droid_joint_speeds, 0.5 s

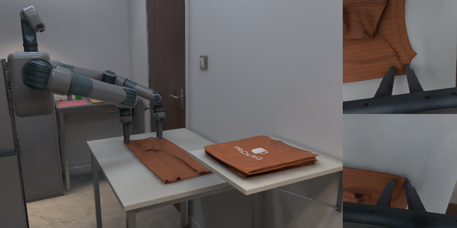R joints 71 -8 -99 71 73 -82 82, 546 164 815, 0 -5 -100, 0 100 -5, 32. L joints 79 15 -106 47 -82 66 -148, 768 163 816, 0 -6 -100, 0 100 -6, 31. Torso joints 775. Base. Camera 55 -1622 1411, 40 89 -23, 91 -41 -1

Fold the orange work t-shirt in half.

[0.00, 0.05, 0.00, 0.06, 0.00, -0.01, 0.02, 0.93, 0.00, -0.04, 0.00, -0.03, 0.00, 0.02, 0.02, 0.91, 0.000, 0.000, 0.000, 0.000]
